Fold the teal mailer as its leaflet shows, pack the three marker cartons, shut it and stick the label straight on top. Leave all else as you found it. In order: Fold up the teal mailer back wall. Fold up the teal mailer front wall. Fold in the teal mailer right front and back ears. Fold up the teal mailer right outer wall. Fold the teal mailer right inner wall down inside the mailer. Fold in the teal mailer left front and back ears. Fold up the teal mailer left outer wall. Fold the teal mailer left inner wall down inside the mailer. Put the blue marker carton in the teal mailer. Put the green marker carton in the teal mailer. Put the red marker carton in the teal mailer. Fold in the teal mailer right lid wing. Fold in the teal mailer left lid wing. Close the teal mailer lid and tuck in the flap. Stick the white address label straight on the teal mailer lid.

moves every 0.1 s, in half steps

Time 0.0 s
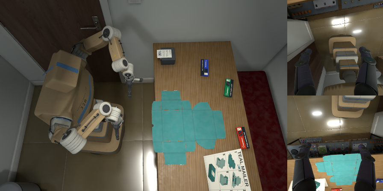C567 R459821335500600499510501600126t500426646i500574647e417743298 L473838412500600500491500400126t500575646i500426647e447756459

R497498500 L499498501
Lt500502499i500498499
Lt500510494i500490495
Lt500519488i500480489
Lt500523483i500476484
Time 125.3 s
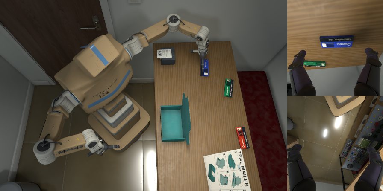C567 R435836300500600500596500528126t500406633i500592634e385748287 L608848471523597496511501599126t500587638i500413639e543770492

L521492512
L506494503
hold
hold
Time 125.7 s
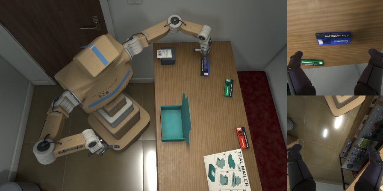C567 R434836300500600500596500528126t500406633i500592634e385748287 L611847473524597497511500599126t500593633i500407634e544770490

hold
hold
L499496499
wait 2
L496496499
hold
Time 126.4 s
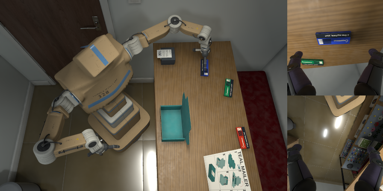C567 R435836300500600500596500528126t500406633i500592634e385748287 L611847473524597497511500599126t500594633i500407634e544770490

hold
L506530497
L515566493
L518584490
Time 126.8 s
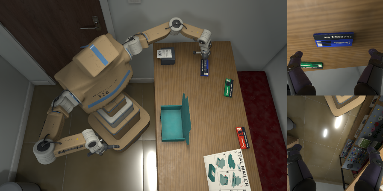C567 R434836300500600500596500528126t500406633i500592634e385748287 L613854472524597497511500599126t500594633i500407634e546772487

L517580491
L511568494
L507556496
L501542496
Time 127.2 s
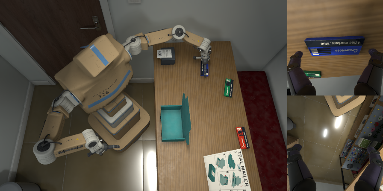C567 R435836300500600500596500528126t500406633i500592634e385748287 L616869471524597497511500599126t500594633i500407634e549778480

L499530499
L496514501
hold
hold
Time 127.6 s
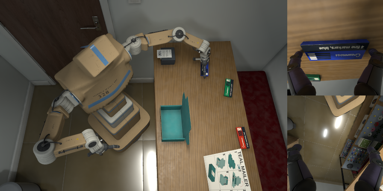C567 R434836300500600500596500528126t500406633i500592634e385748287 L616874471524597497511500599126t500594633i500407634e549781478

Lt500495505i500506505
Lt500489509i500513509
Lt500488509i500511508
L497496500t500496502i500506503
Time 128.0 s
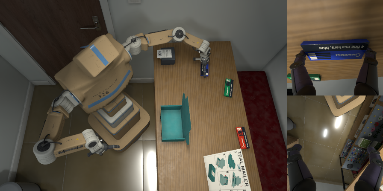C567 R435836300500600500596500528126t500406633i500592634e385748287 L616874471524597497511500599126t500585640i500416641e549781478

Lt500492503i500512505
Lt500486505i500522508
Lt500483507i500525509
hold
hold
Li500522507
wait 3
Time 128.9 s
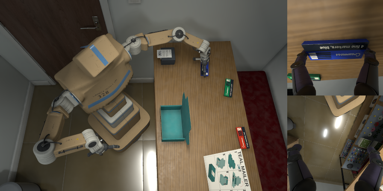C567 R434836300500600500596500528126t500406633i500592634e385748287 L616873470524597497511500599126t500582641i500420642e549781478

hold
hold
L494470500
L492438500
L487408502500498500500
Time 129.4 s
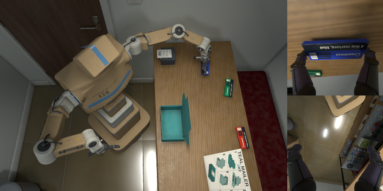C567 R435836300500600500596500528126t500406633i500592634e385748287 L616866471524597497511500599126t500582642i500420642e548778481

L480398500
L463400492
L446414481
L423448458
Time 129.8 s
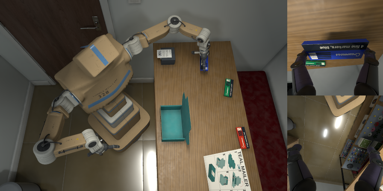C567 R434836300500600500596500528126t500406633i500592634e385748287 L609849469525597497510500599126t500582642i500420642e544771491

L402480440501498501500
L392500431501496501500
L389506428499496501500
L387508426
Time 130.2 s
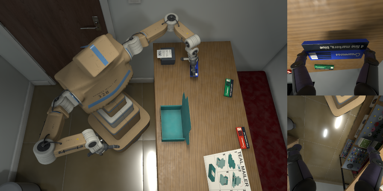C567 R434836300500600500596500528126t500406633i500592634e385748287 L589848455526597498508499600126t500582642i500420642e540773497

L386506425499496504500
L389502419
L389500416500496503500e536470435
L393500415e539446412
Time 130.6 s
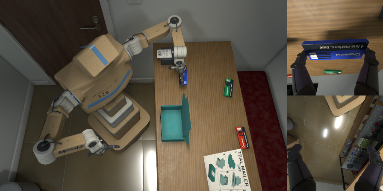C567 R435836300500600500596500528126t500406633i500592634e385747287 L564849437525597499505500600126t500582642i500420642e544770490

L392498414499496501500e537430382
L400496413e528430362
L408496408500496503500e517438346
L430496398500496503500e501456344
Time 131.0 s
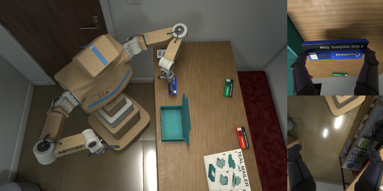C567 R434836299500600500596500528126t500406633i500592634e385747287 L548849421526597499503500600126t500582642i500420642e550756462

L448496385500496503500e487474350
L462496376e476488365
L470494370499496501500e467496376
L480494372e459496390
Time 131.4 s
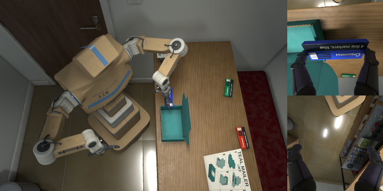C567 R434836299500600500596500528126t500406633i500592634e385747287 L539848392525597501500499600126t500582642i500420642e546753433

L490492370499496501500e448490396
L503490371e445496407
L513490370497498500500e444510412
L518490372496498499500e440524413
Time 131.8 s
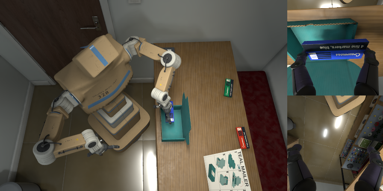C567 R434836299500600500596500528126t500406633i500592634e385747287 L540847365524597502497499600126t500582642i500420642e534752412

L521490384496498499500
L516492426
hold
hold
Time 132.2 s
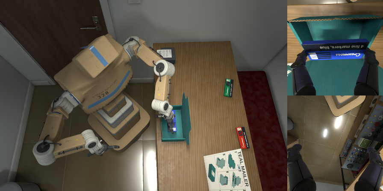C567 R434836299500600501596500528126t500406633i500592634e385747287 L543846352524597501497500600126t500582642i500420642e525756401

L501498504
L500498503t500484506i500520507
hold
hold
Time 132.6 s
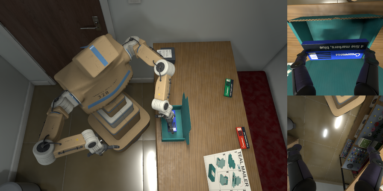C567 R434836299500600501596500528126t500406633i500592634e385747287 L543846352524597501497500600126t500581642i500419642e525756401

hold
L500498506
L503498508
L503498508
L501498507
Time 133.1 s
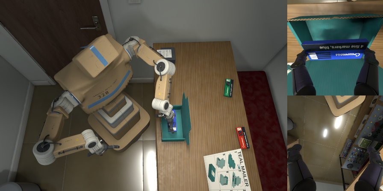C567 R434836299500600501596500528126t500406633i500592634e385747287 L543847352524597501497500600126t500581642i500419642e526756402

L499498504500498500500
hold
L500500503
L503528506
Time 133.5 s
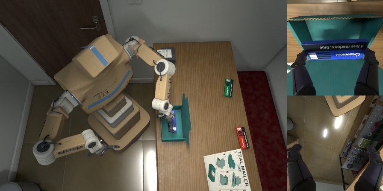C567 R434836299500600501596500528126t500406633i500592634e385747287 L543847352524597501496500600126t500581642i500419642e526756401

L507564507500502500500
L509588508
L510586507
L507570507
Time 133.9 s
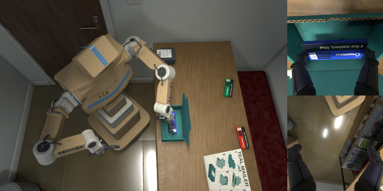C567 R434836299500600501596500528126t500406633i500592634e385747287 L545862353524597501497500600126t500581642i500419642e527767400

L503556506
L500538503
L500526503499502499500t500488505i500518506
L500512503t500495502i500507503
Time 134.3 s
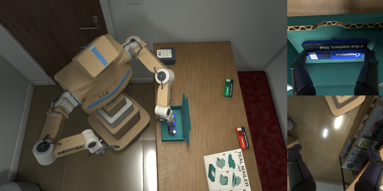C567 R434836299500600501596500528126t500406633i500592634e385747287 L545872353524597501497500600126t500581642i500419642e527774399

Lt500501500i500499500
Lt500503498i500498498
Lt500504497i500496497
Lt500508494i500493495
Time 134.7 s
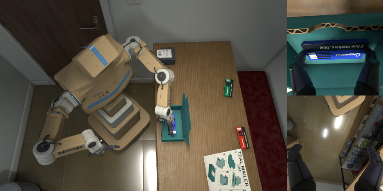C567 R434836299500600501596500528126t500406633i500592634e385747287 L546873353525597501498500600126t500584640i500416640e527775399

Li500493495
Lt500504497i500496497
Lt500503498i500497498
hold
Lt500503498i500497498
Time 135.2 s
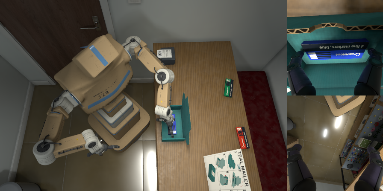C567 R434836299500600501596500528126t500406633i500592634e385747287 L546873353525597501498500600126t500592634i500409635e527775399

L501488504
L501476504t500501499
L500446503
L493418504
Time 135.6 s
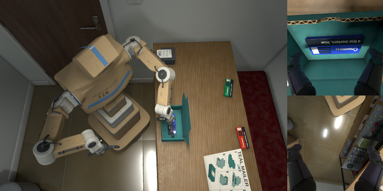C567 R434836299500600501596500528126t500406633i500592634e385747287 L546865353525597500498500600126t500594633i500407634e528771400

L490406516500500503500
L486416534500502506500
L485436564502502510500
L483460592502504513500
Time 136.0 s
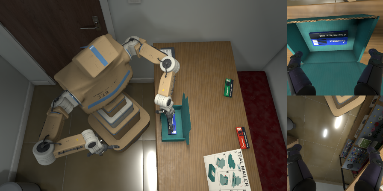C567 R434836299500600501596500528126t500406633i500592634e385747287 L543850362521598500499501600126t500594633i500407634e533759408

L484480616502504516500e562476597
L486490632502506518500e561482612
L490496636503506517500e552490618
L496498636502506513500
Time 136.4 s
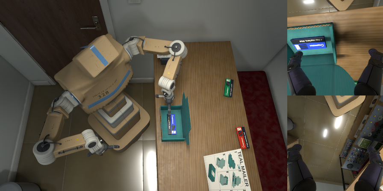C567 R434836299500600501596500528126t500406633i500592634e385748287 L540848387511599499504501600126t500594633i500407634e545754430

L507500639503506508500
L516502636503506506500
L524502627501506501500
L534502620501506499500
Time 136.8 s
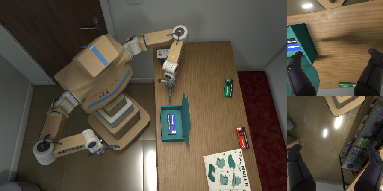C567 R434836299500600501596500528126t500406633i500592634e385748287 L544849414508600498508502600126t500594633i500407634e550757458

L553502597501506496500e490520605
L576502568503506491500
L599502538501506487500
L619502521500506483500
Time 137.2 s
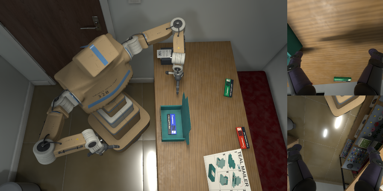C567 R434836300500600501596500528126t500406633i500592634e385747286 L561850426514599497513501599126t500594633i500407634e548761477

L627508513498506479500
L632514511498506476500
L626520514497506477500e506528497
L629526517497506480500e507538496
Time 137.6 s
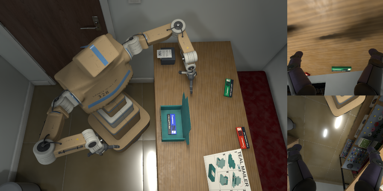C567 R434836300500600500596500528126t500406633i500592634e385747286 L588853429527596495518501598126t500594633i500407634e549765478

L629528520497506483500e510538484
L628530518497506483500e514530466
L629530517497508486500e516528446
L625526516498508490500e519536423
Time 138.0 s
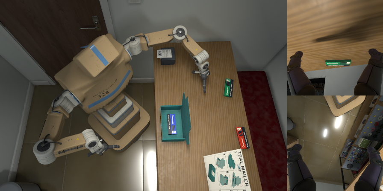C567 R435836300500600500596500528126t500406633i500592634e385748287 L615860433534594492523501597126t500594633i500407634e551772472

L585516510500504492500e511530438
L537504502
L504496499499500496500
hold
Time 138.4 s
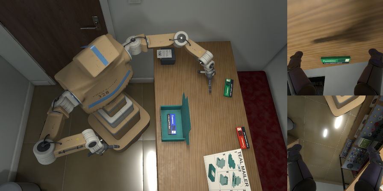C567 R434836300500600500596500528126t500406633i500592634e385747287 L623862434536593491524500597126t500594633i500407634e553775465

hold
L497498503 B500500498
L496498510500498500500 B500500496
L493496521 B500501493
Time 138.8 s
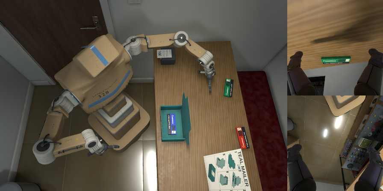C567 R434836300500600500596500527126t500406633i500592634e384747287 L623862434536593491524500597126t500594633i500407634e553776465

L492496528500496500500 B500501490
L491496535501494499500 B501501487
L489496543501494499500 B501500485
L488494550500492500500 B501500482
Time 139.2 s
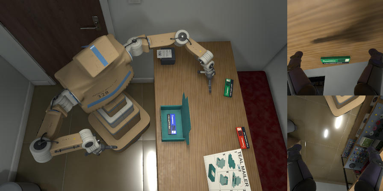C567 R430836299500600500597500524126t500406633i500592634e381747288 L623862434536593491524500597126t500594633i500407634e554775467

L485494555500492500500 B501501480
L484496560500492500500 B501501478
L485498564500490500500 B502501477
L485496564500490500500 B502501477
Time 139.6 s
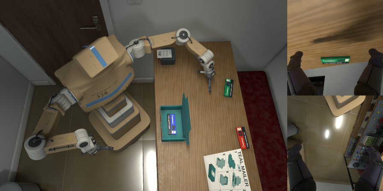C567 R424836299500600500598500517126t500406633i500592634e374747291 L623862434537593491523500597126t500594633i500407634e556775469

L484496565500490500500 B501501476
L484496565500490500500 B501501477
L482496567500490500500 B501501476
L487496562500492500500 B501501477
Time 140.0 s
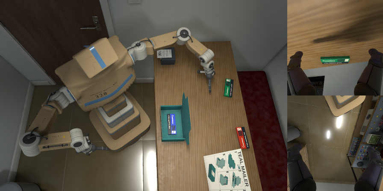C567 R417836300500600500599500511126t500406633i500592634e367748295 L623862434537593491523500597126t500594633i500407634e557776472

L488496555500492500500 B501501479
L486496551500492500500 B502501481
L488498547500494500500 B501501483
L491496538500494500500 B501500486
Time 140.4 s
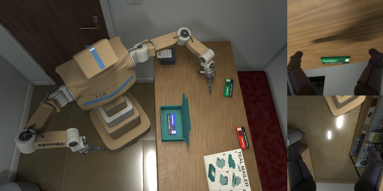C567 R412836300500600500600500505126t500406633i500592634e361748299 L623862434536593491524500597126t500594633i500407634e557778472

L492496531 B501500489
L493496524500496500500 B501500491
L496496516 B500500494
L496496507
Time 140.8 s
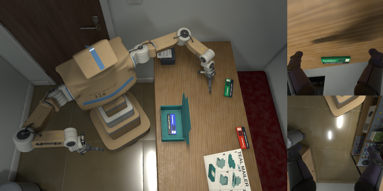C567 R409836301500600500600500503126t500406633i500592634e358748300 L623862434536593491524500597126t500594633i500407634e558778472

L496496504 B500501498
L493496510500498500500 B500501496
L492496520 B501501493
L489496528500496500500 B501502490
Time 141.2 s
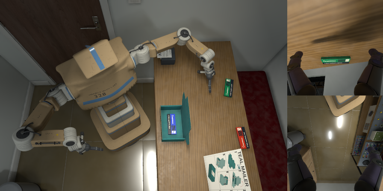C567 R408836301500600500600500502126t500406633i500592634e357748301 L623862434536593491524500597126t500594633i500407634e558779473

L488496536500494500500 B501503487
L485496544500492500500 B501503484
L484496551500492500500e476514536 B502503482
L481496554500492500500e474520538 B502503480
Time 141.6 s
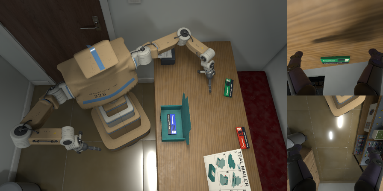C567 R405836302500600500600500497126t500406633i500592634e354748304 L623862435536593491523500597126t500594633i500407634e558780474

L479498558500492500500 B502503478
L479496561500492500500 B502504477
L478496565500490500500 B503504476
L480498564500490500500 B503504476
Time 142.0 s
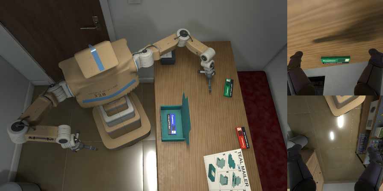C567 R400836304500600500600500491126t500406633i500592634e349748310 L623862434536593491524501597126t500594633i500407634e558784475

L480498564501490499500 B502504476
L479496561501490499500 B502504477
L479496561500490500500e468510536 B502504477
L482496555500492500500e471514530 B502503479
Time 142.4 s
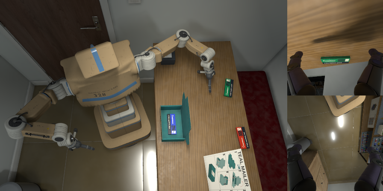C567 R394836306500600500599500484126t500406633i500592634e345748315 L623862434537593491524500597126t500594633i500407634e557786474

L485496550500494500500 B502503481
L485498544500494500500 B502503483
L486498537500494500500 B501503486
L490496530500494500500 B501502489
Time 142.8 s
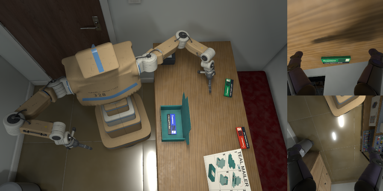C567 R391836308500600500598500479126t500406633i500592634e342748319 L623862434536593491524500597126t500594633i500407634e557787473

L492496523 B501501492
L495496514 B500501494
hold
hold
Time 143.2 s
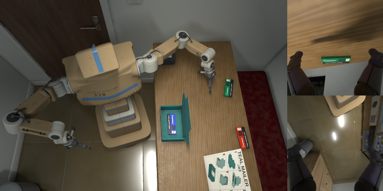C567 R390836309500600500598500478126t500406633i500592634e341748321 L623862434536593491524500597126t500594633i500407634e557787473

hold
hold
L541474495
L586452489
L610440485
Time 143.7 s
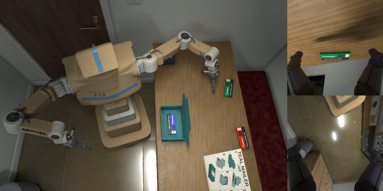C567 R390836309500600500598500478126t500406633i500592634e341748321 L632857433536593491524500597126t500594633i500407634e562784467

L606442486501498499500
L582452488
L554466491
L525482497
